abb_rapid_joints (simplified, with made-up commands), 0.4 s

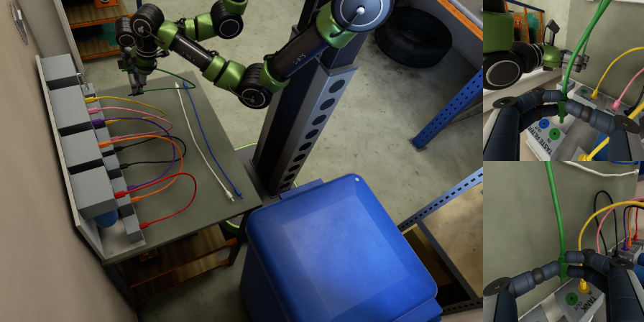R joints 13 3 86 -3 -87 -98, 484 -240 79, 7 59 -81, 6 80 59, 5, tips 0 -12 125, 12 10 130, -12 10 131. L joints -42 20 94 -10 -110 -44, 497 -181 267, 22 -58 -79, -1 81 -59, 4, tips 0 10 126, 12 -10 130, -12 -12 131. Torso joints 776. Base. Camera 640 678 1084, -33 -42 -84, -89 43 14
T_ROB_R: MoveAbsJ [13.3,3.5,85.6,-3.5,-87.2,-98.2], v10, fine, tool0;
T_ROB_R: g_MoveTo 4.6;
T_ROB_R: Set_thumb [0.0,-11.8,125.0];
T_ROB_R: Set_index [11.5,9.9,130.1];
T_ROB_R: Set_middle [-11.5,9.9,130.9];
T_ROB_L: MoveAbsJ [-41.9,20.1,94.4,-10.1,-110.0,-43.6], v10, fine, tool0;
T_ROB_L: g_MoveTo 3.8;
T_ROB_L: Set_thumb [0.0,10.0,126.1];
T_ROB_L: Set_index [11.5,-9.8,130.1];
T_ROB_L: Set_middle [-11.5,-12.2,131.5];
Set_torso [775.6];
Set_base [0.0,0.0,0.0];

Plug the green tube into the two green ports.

T_ROB_R: MoveAbsJ [9.4,12.2,69.2,-1.8,-74.2,-98.5], v200, fine, tool0;
T_ROB_R: g_MoveTo 0.2;
T_ROB_R: Set_thumb [0.0,7.6,111.3];
T_ROB_R: Set_index [11.5,-8.3,117.3];
T_ROB_R: Set_middle [-11.5,-9.8,117.3];
T_ROB_L: MoveAbsJ [-36.4,39.2,60.4,-6.1,-100.9,-54.6], v400, fine, tool0;
T_ROB_L: g_MoveTo 0.0;
T_ROB_L: Set_thumb [0.0,-10.0,110.1];
T_ROB_L: Set_index [11.5,9.2,117.1];
T_ROB_L: Set_middle [-11.5,8.9,116.5];
Set_base [0.2,0.0,0.0];
